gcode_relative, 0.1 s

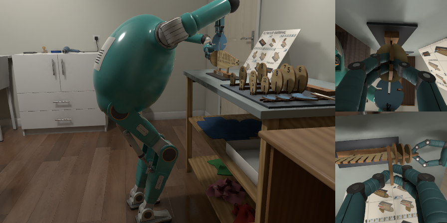R 506 59 1054, 2 8 -100, 25 96 9, 0, tips 0 -8 144, 12 8 146, -12 9 146. L 531 161 904, -20 -86 -47, 97 -23 1, 0, tips 0 9 145, 12 -8 146, -12 -8 146. Base. Camera -442 -1494 1017, 35 90 -24, 93 -37 -1

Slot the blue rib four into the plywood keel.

T1 G91 G1 X0.3 Y0.0 Z-10.8 A0.0 B0.0 C0.0 S0.0
